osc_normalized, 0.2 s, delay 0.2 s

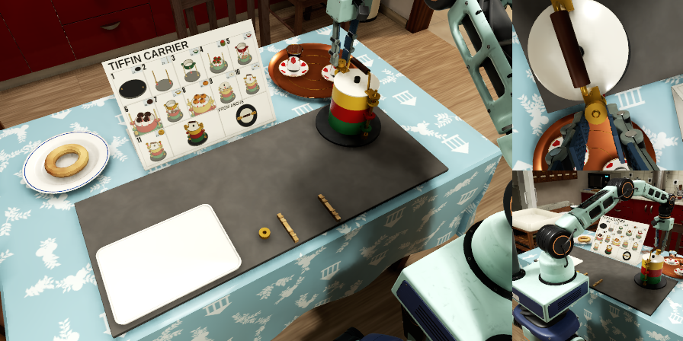R 682 -152 204, 1 0 -100, 3 100 0, 26. Base. Camera -47 483 829, 58 -29 -76, -47 -88 -2

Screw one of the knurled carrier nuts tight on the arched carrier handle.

[-0.011, -0.014, -0.001, 0.002, -0.001, -0.645, 0.70, 0.000, 0.000, 0.000]
